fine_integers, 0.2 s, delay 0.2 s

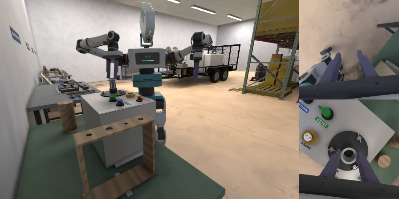R 412 -269 410, 18 -10 -98, -50 -86 0, 46. L 462 290 389, 0 0 -100, 95 -33 0, 47. Base. Camera 1362 -122 522, -95 10 -28, 11 99 -2
41182,-26911,40989,29657,-8029,3090,4626,46223,29016,38856,25578,18220,21,4656,0,0,0

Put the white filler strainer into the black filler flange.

41196,-26899,38697,29653,-8023,3107,4442,46234,29023,38845,25584,18209,26,4656,12,9,3
